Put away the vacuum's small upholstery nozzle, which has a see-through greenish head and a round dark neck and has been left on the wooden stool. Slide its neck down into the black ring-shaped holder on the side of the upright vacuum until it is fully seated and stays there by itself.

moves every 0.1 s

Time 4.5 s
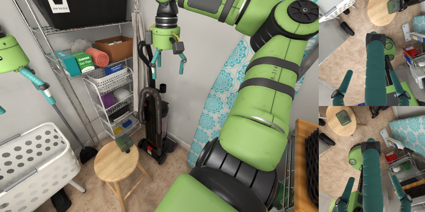C540 R504551359500600500563500578102e563512327 L419549314500600500563500577102e435517251

hold
R500503500 L500503500e500503500
R500510500e500510500 L500510500e500510500
R500519500e500519500 L500519500e499518500
R500526500e500526500 L500526500e498524499
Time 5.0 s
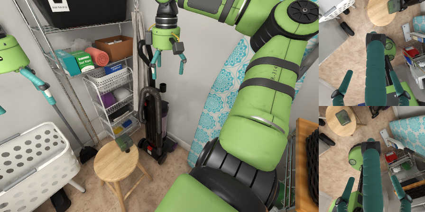C540 R504552359500600500563500578102e563513327 L419550314500600500563500577102e434518251

R500528500e500528500 L500528500e500528500
R500523500e500523500 L500523500e501524500
hold
R500505500
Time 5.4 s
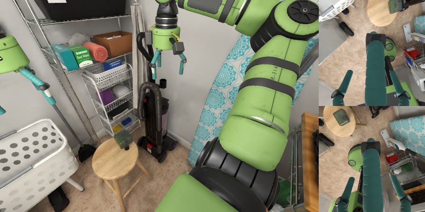C540 R502552355500600500564500577102e561513322 L416550311500600500564500577102e432519247

hold
hold
hold
hold
Re500496497
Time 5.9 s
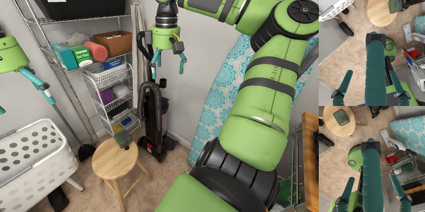C540 R504552360500600500563500577102e563513327 L419551315500600500563500577102e435519252

Re499491493
Re498486489
R497506502500501502500
R492517506499502505500
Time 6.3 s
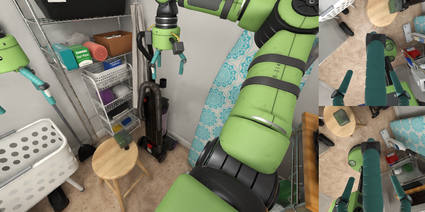C540 R504553360499600500564500577102e563510325 L419551315500600500563500577102e435519252

R485533512498504510500e505514509
R477549517498506514500
R471559519497507517500
R468565517497508519500
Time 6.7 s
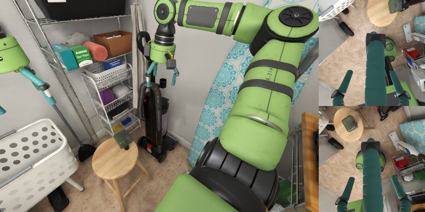C540 R498564364488599498567509574102e564516328 L419551315500600500563500577102e434519252

R466566515497509521500
R465567514497510522500
R465567512498510523500
R465568510498511523500
